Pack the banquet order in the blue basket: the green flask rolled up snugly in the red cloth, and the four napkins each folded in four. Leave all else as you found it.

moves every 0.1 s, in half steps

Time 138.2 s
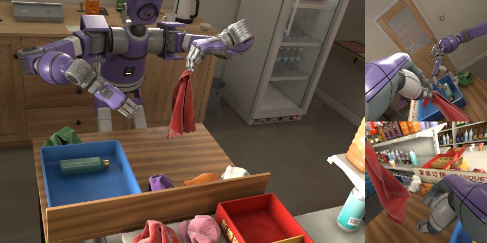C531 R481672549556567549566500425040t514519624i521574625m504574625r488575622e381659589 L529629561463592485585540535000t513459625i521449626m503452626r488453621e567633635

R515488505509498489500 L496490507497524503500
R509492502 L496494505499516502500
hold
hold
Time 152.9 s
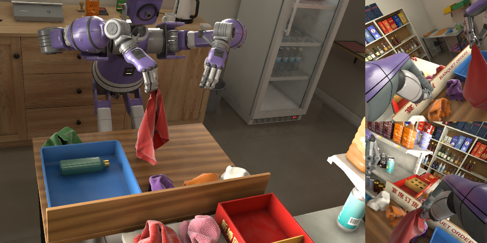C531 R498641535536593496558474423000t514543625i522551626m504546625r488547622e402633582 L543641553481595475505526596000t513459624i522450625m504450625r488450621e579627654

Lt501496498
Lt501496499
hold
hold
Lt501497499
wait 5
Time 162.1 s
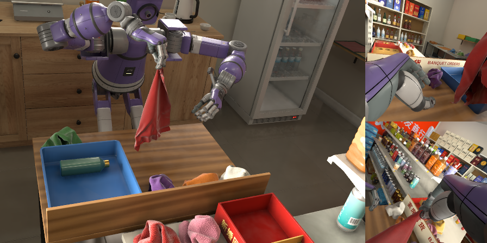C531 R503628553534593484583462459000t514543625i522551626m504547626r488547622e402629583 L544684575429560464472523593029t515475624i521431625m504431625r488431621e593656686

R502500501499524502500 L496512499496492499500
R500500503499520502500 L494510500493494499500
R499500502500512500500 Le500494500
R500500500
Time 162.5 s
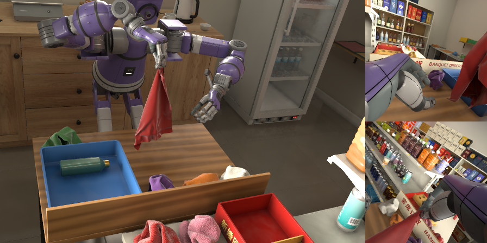C531 R503628553532593480578462450000t514543625i522551626m504547625r488547622e402626584 L544685575430559460469526591029t515475624i521431625m504431625r488431621e593655686

R500500500500502500500
hold
hold
hold
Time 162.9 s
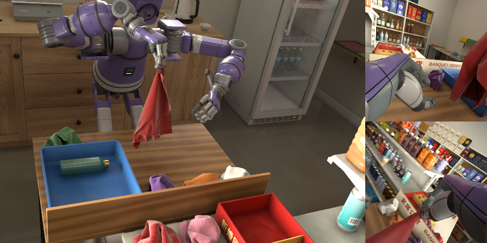C531 R503628553531593479578462449000t514543625i522551626m504547625r488547622e402626584 L544685575430559460469526591029t515475624i521431625m504431625r488431621e593654686

hold
hold
hold
hold
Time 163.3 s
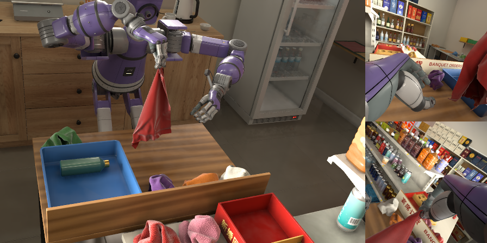C531 R503628553531593479578462449000t514543625i522551626m504547625r488547622e402626584 L544685575430559460469526591029t515475624i521431625m504431625r488431621e593654686

hold
hold
hold
hold
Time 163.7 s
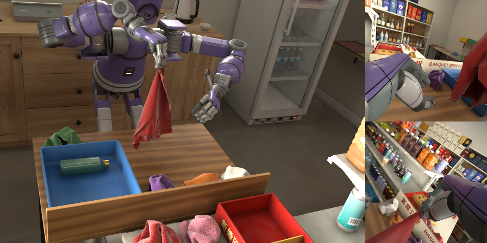C531 R503628553531593479578463449000t514543625i522551626m504547625r488547622e402626584 L544685575430559460469526591029t515475624i521431625m504431625r488431621e593654686

hold
hold
hold
hold
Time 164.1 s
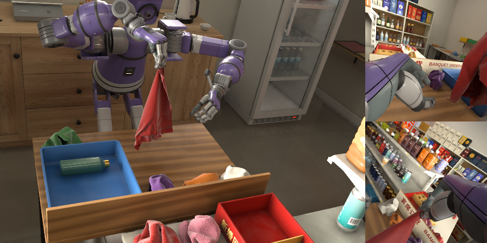C531 R503628553531593479578463449000t514543625i522551626m504547625r488547622e402626584 L544685575430559460469526591029t515475624i521431625m504431625r488431621e593654686

hold
hold
hold
L487508491504498501500t500504500i500496500m500496500r500496500
L472514484507498504500t500506500i500494500m500494500r500494500
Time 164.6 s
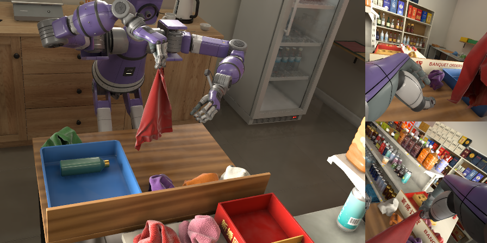C531 R503628553531593479578462449000t514543625i522551626m504547625r488547622e402626584 L543686574430560460469525592030t515476624i521431625m504431625r488430621e593654685

L464518477509500502500
L466518478509500502500
L469516481509500502500
L470516482510500504500
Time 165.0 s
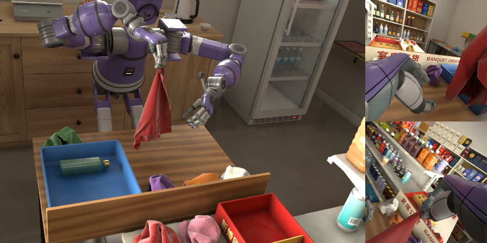C531 R503628553531593479578463449000t514543625i522551626m504547625r488547622e402626584 L536690570429561464468518593040t515481624i521425625m504426625r488425621e592657678

L470514482509500502500
L472514484507500504500
L475512486507500504500
L475512486506500502500
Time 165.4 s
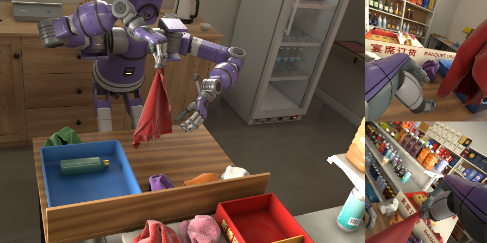C531 R503628553531593479578463449000t514543625i522551626m504547625r488547622e402626584 L530692567428561467468512594040t515481624i521425625m504426625r488425621e591660672

L475512489
L475510489
L477510490
L477510490
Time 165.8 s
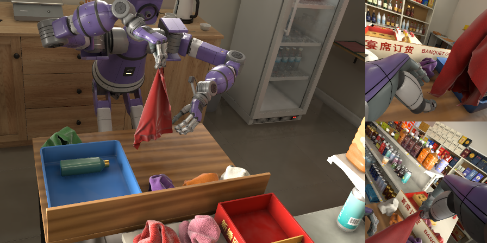C531 R503628553531593479578463449000t514543625i522551626m504547625r488547622e402626584 L525695565428561468468511594040t515481624i521425625m504426625r488425621e590663667

L478510492
L479508490
L481508491
L481508491
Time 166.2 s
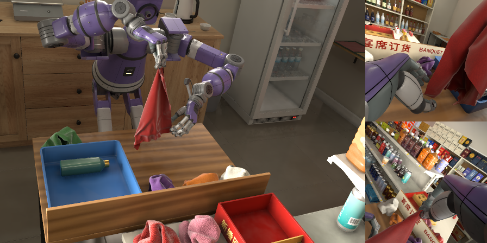C531 R503628553531593479578463449000t514543625i522551626m504547625r488547622e402626584 L520697563428561468468511594040t515481624i521425625m504426625r488425621e588666664

L482506493e493504483
L484504494
L490504496
hold
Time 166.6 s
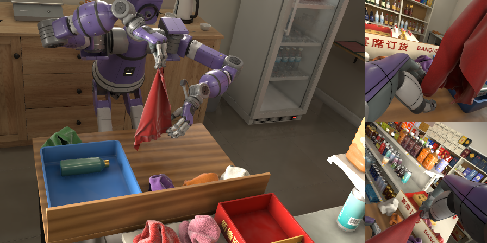C531 R503628553531593479578463449000t514543625i522551626m504547625r488547622e402626584 L517698561428561468468511594040t515481624i521425625m504426625r488425621e587667661

hold
hold
Lt500495500i500505500m500505500r500505500
hold
Li500505500m500505500r500505500
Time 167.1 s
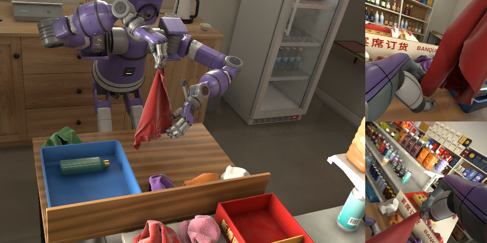C531 R503628553531593479578462449000t514543625i522551626m504547625r488547622e402626584 L517698561428561468468511594033t515478624i521429625m504429625r488429621e587667661

Lt500497500i500505500m500505500r500505500
Lt500497500i500505500m500505500r500505500
Li500505500m500505500r500505500
Lt500497500i500505500m500505500r500505500
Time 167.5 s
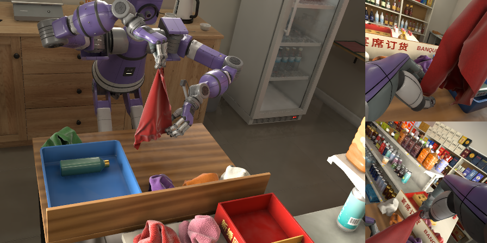C531 R503628553531593479578463449000t514543625i522551626m504547625r488547622e402626584 L517698561428561468468511594024t515474624i521435625m504435625r488435621e587667661

Lt500497500i500505500m500505500r500505500
Lt500497500i500505500m500505500r500505500
Lt500496500i500505500m500505500r500505500
Lt500496500i500505500m500505500r500505500
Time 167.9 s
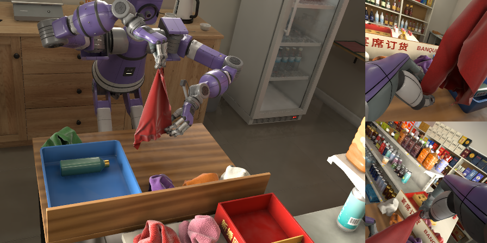C531 R503628553531593479578463449000t514543625i522551626m504547625r488547622e402626584 L517698561428561468468511594014t515471624i521441625m504441625r488441622e587667661

Lt500496500i500505500m500505500r500505500
Lt500496500i500506500m500505500r500505500
Lt499496500i500505500m500505500r500505500
Lt499496501
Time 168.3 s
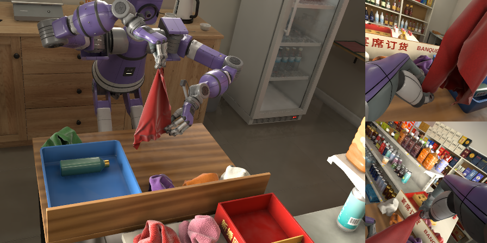C531 R503628553531593479578463449000t514543625i522551626m504547625r488547622e402626584 L517698561428561468468511594003t515466624i521448626m504448626r488447622e587667661

Lt500496500i500505499m500505500r500505500
Lt500495500i500505499m500505500r500505500
Lt500494500
Lt500494500
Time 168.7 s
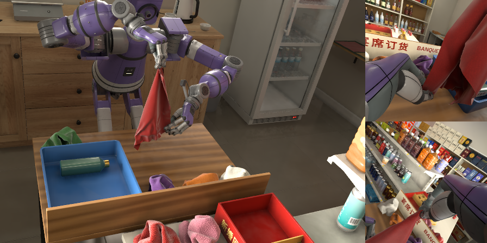C531 R503628553531593479578463449000t514543625i522551626m504547625r488547622e402626584 L517698561428561468468511594000t515463625i521451625m504452626r487453622e587667661

Lt500492499
Lt501492497m500503498
Lt502486495i499508497m501505497
Lt502480492i498511495m501506496
Lt502479492i498512495
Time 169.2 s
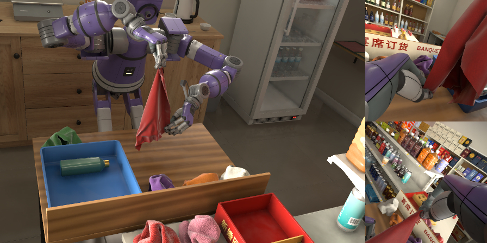C531 R503628553531593479578463449000t514543625i522551626m504547625r488547622e402626584 L517698561428561468468511594000t514461625i520450625m504453626r488454622e587667661

hold
hold
Lm501506497
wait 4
R499500502 L500498497
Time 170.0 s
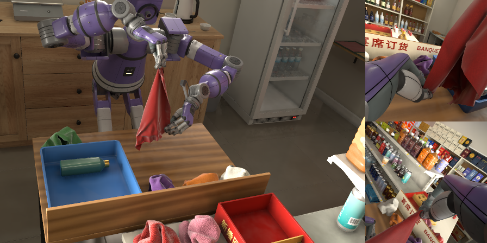C531 R503628553531593479578463449000t514543625i522551626m504547625r488547622e402626584 L517698561428561468468511594000t514461625i519450625m505452626r488454622e587667661

R490500512502494501500e488498505 L499496483498508493500
R479502524502490504500e479498509 L498492469496514486500
R474504530502488504500 L497486461492518482500
R474506530502490504500 L497484461492518482500
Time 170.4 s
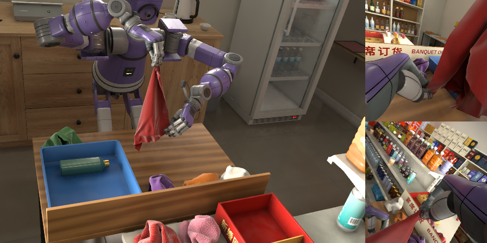C531 R499628558531594482582465454000t514543625i522551626m504547625r488547622e399626585 L517696555431567473479517596000t514461625i519450625m505452626r488454622e585661656

R477506530503488505500 L500482460492518482500
R478508531502488507500 L499482462494518482500
R478510534502490504500 L500478457493516483500
R478512534502492504500 L500476457493514483500
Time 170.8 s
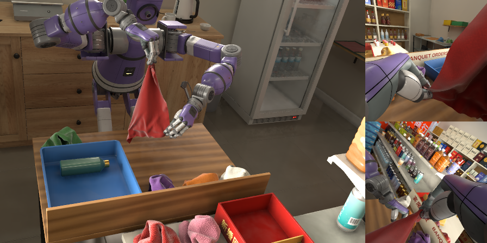C531 R494630565529595485586468460000t514543625i522551626m504547625r488547622e394628587 L517692547436573477493524597000t514461625i519450625m505452626r488454622e581648647

R480516533502490504500 L501476459493514483500
R482520532502490504500 L500474460493514486500
R482524532502490504500 L497470461493514486500
R482524532502492504500e478506510 L495470464493514486500
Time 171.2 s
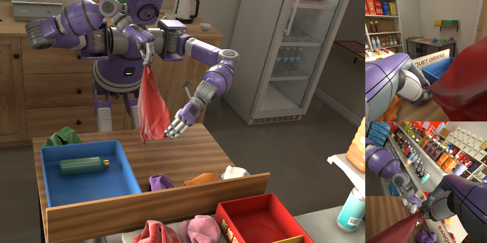C531 R490634572527596488589471466000t514543625i522551626m504547626r488547622e390631588 L517687539442579480505528596000t514461625i519450625m505452626r488454622e577652641

R485524529502492504500 L495468466493516486500
R485524527502490504500 L495468466495516485500
R487526524503490505500 L493466468495514485500
R487528524502492504500 L492462469493512486500e468482470
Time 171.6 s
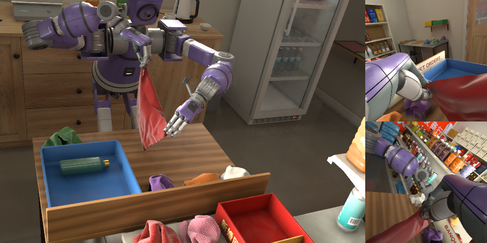C531 R487640577524597491592474471000t514543625i522551626m504547626r488547622e386633589 L516680532448584483518530594000t514461625i519450625m505452626r488454622e570653634

R490530523502492504500 L491462474493514486500e467480471
R490532521502490504500 L491460474492514485500
R490534518502490504500 L487462475493514486500
R490532515502490504500 L486458477493514486500
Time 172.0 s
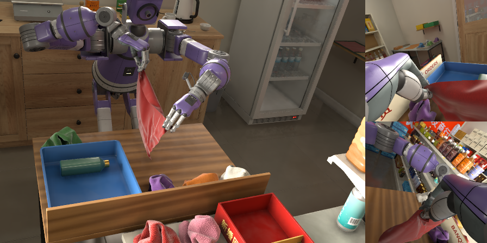C531 R485647582522597493594477477000t514543625i522551626m504547626r488547622e383635590 L514672527454588484531532589000t514461625i519450625m505452626r488454622e563649628

R491530513502490504500 L484460481493514486500
R492530512502490504500 L486460483493516483500
R492532509503490505500 L483460483492518482500
R492532506503488505500 L481460486492518482500
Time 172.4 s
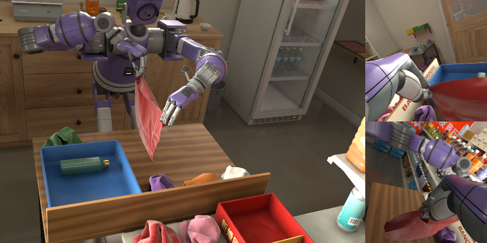C531 R483653584519598496597480484000t514544625i522551626m504547626r488547622e381638591 L511664524463592484545533583000t514461625i519450625m505452626r488454622e553644622

R493532505503488505500 L479460487493518481500
R495528503502490504500 L481462489493516483500
R495518503500494503500 L487476494494510489500
L494490498497504495500
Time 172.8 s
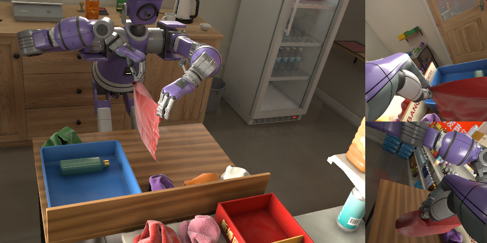C531 R482658585517598498598483489000t514544625i522551626m504547626r488547622e381641591 L508658522471594483556531577000t514461625i519450625m505452626r488454622e543639618

R502500501500498500500
hold
hold
hold
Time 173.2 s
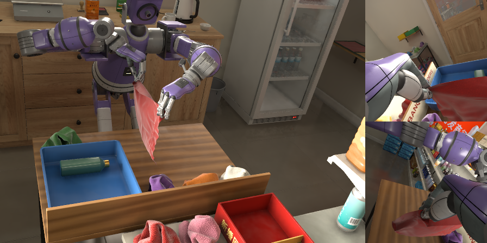C531 R482658585517598498598483490000t514544625i522551626m504547626r488547622e381641591 L508658522471594483556531577000t514461625i519450625m505452626r488454622e542639618

hold
hold
hold
hold
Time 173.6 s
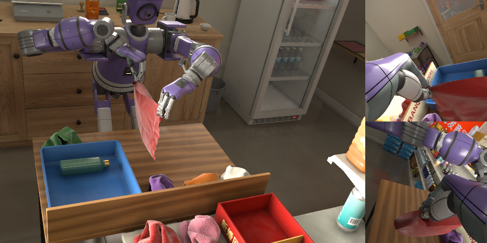C531 R482658585517598498598483490000t514544625i522551626m504547626r488547622e381641591 L508658522471594483556531577000t514461625i519450625m505452626r488454622e542639618

hold
hold
hold
hold
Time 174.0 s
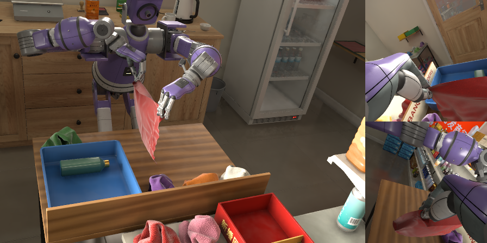C531 R482658585517598498598483490000t514544625i522551626m504547626r488547622e381641591 L508658522471594483556531577000t514461625i519450625m505452626r488454622e542639618

hold
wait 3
R480504493 L482504493
R462508486 L465508483
R456510483 L456512480
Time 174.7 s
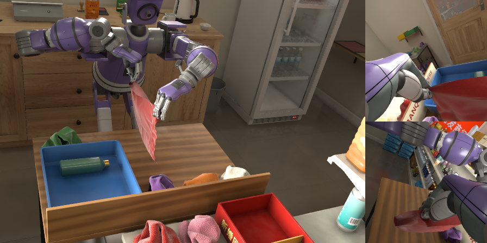C531 R477659583517598498598482490000t514544625i522551626m504547626r488547622e378643592 L503659520471594483556531577000t514461625i519450625m505452626r488454622e538639616

R459512486 L460514482
R468516488 L471516485500500500500
R472518489 L475518486
R478520492 L479520490
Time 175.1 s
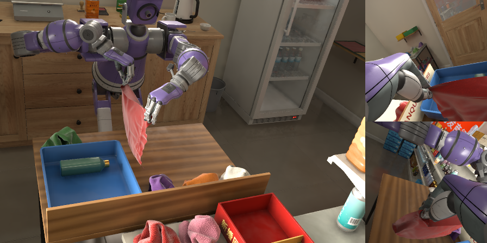C531 R471662580517598498598482490000t514544625i522551626m504547626r488547622e372646597 L497662517471594483556531577000t514461625i519450625m505452626r488454622e528640614

R484520494 L485520493
R494522498 L494522495
R497524500 L497524497
R502528501e493502508 L504528501
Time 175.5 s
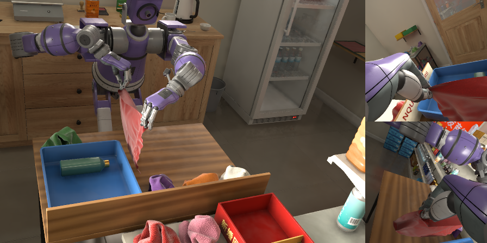C531 R469667580517598498598482490000t514544625i522551626m504547626r488547622e370648599 L495667516471594483556531577000t514461625i519450625m505452626r488454622e526642613

R507532504 L507532504
R512532505 L512534505
R512534505 L512532505501500498500
R515534507 L516534506503500497500e524510505
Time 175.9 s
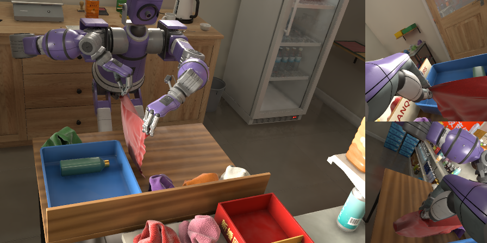C531 R472674581517598498598483490000t514544625i522551626m504547626r488547622e370649599 L498674517471594484556530577000t514461625i519450625m505452626r488454622e534647614

R519532509500500503500 L518532507504500495500
R525532511 L526530509502500494500
R529532512 L528532511504500495500
R534532513 L534532513504498495500
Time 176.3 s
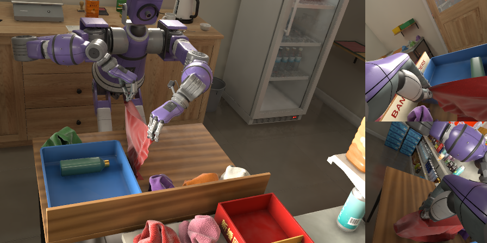C531 R477680583516599498598484490000t514544625i522551626m504547626r488547622e373650596 L503680519475596486557526578000t514461625i519450625m505452626r488454622e539649615

R535532515502500501500 L534532513504500495500
R539532516500500503500 L538530514502500494500
R539530516 L539530516502500494500
R541530517 L541532517502500494500
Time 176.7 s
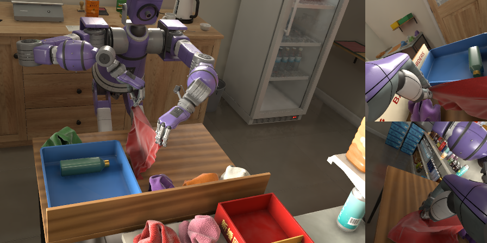C531 R485687586515599499598485490000t514544625i522551626m504547626r488547622e379651591 L511687522479597488557523579000t514461625i519450625m505452626r488454622e546651618

R541530517e538504475 L539532516504500495500
R541532517500500503500e539500473 L539530516504500495500
R539532516 L538530514502498494500
R538530517 L537530516502498494500
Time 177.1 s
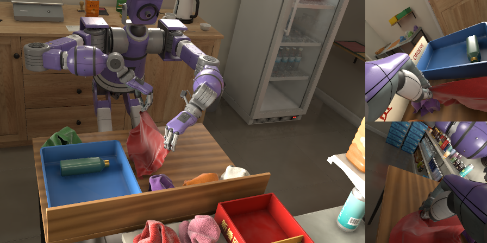C531 R493693589513599499599487490000t514544625i522551626m504547626r488547622e387652585 L519693525482598489558519580000t514461625i519450625m505452626r488454622e552654621

R537530516 L535532515504500495500e519504511
R535532515 L536530513504500495500
R535532515500500503500 L535530512502500494500
R535532515 L535532515502500494500
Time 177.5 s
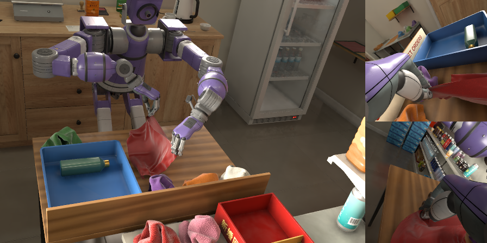C531 R500700592512599499599488490000t514544625i522551626m504547626r488547622e396655581 L526700528486599492558515580000t514461625i519450625m505452626r488454622e556656623

R535532515 L535532515504500495500
R535532515 L535532515504500495500
R535532515 L534532513504500495500
R535530515500500503500 L534530513502500494500
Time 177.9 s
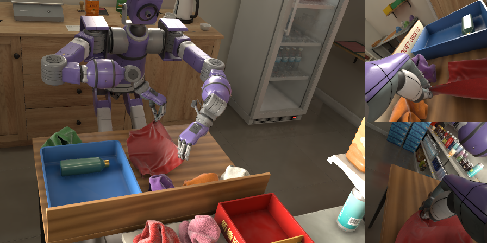C531 R508706595512599499599488490000t514544625i522551626m504547626r488547622e404660578 L534706531489599494558511580000t514461625i519450625m505452626r488454622e559659625

R535530515 L534530513502500494500
R534530513e543514493 L534530513
R532530512 L532528512504500495500
R529526512 L528526511
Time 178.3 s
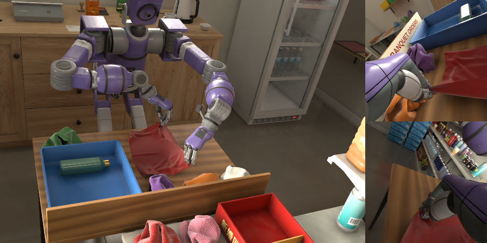C531 R515712598510599499599490490000t514544625i522551626m504547626r488547622e413663576 L541712534493600496559508580000t514461625i519450625m505452626r488454622e562661627

R526526512500500503500 L526526509504500495500
R526524512 L528526511502500494500
R526524509 L526522509
R525524511 L523524510501498496500
